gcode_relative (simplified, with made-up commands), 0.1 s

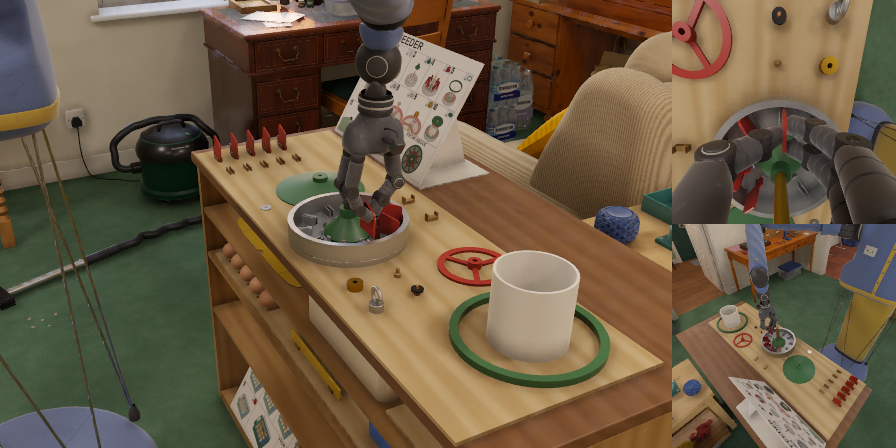R 644 -349 109, -5 0 -100, -100 -1 5, 0, tips 0 -11 176, 15 10 178, -15 11 177. Base. Camera 66 -1439 706, 38 81 -46, 90 -43 -1

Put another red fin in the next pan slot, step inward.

G91 G1 X-0.3 Y-0.9 Z-5.4 A-0.1 B-0.1 C0.0 S0.2
